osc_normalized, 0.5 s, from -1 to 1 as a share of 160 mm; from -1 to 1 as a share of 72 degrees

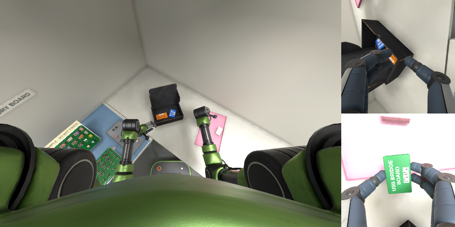R 460 -272 78, -13 -25 -96, -92 40 2, 40, tips 0 -28 145, 12 28 146, -12 28 146. L 398 130 120, 43 -56 -71, -43 56 -71, 22, tips 0 20 145, 12 -19 147, -12 -20 147. Base. Head 0 63. Camera 95 -1 938, 45 0 -89, 0 -100 0

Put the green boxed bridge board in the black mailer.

[0.175, 0.823, 0.254, -0.005, 0.006, 0.218, 0.61, 0.000, 0.000, 0.000, 0.000, 0.000, 0.000, 0.000, 0.000, 0.000, 0.000, 0.002, 0.000, 0.000, 0.000, 0.000, 0.64, 0.000, 0.000, 0.000, 0.000, 0.000, 0.000, 0.000, 0.000, 0.000, 0.000, 0.000, 0.000, 0.000, 0.000]
